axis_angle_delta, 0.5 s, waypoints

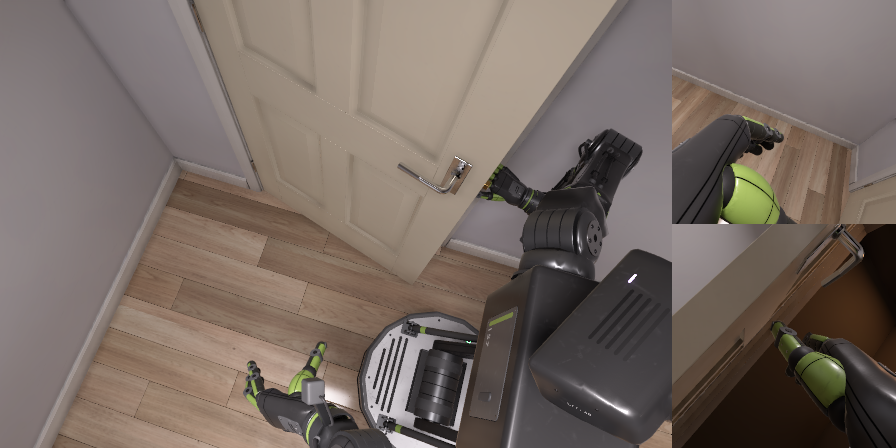R 129 -509 776, 81 -21 -55, 56 -1 83, 0, tips 65 96 80, 23 81 105, 5 84 111, -13 78 106, -31 68 91. L 406 88 1175, 24 -69 -69, -81 -53 25, 96, tips 15 12 123, 21 -106 124, 4 -106 125, -13 -107 122, -28 -104 102. Camera 316 104 1940, 10 -32 -94, -95 -30 0

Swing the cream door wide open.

right position: 3.0 -0.3 -0.1; rotation: 0.70 0.41 -0.58 2.9; thumb: -0.1 0.1 0.0; index: 0.0 -0.1 0.0; middle: 0.0 0.0 0.0; ring: 0.0 0.0 0.1; little: -0.1 0.0 0.1
left position: 0.0 0.1 0.0; rotation: -0.91 0.40 -0.12 0.1
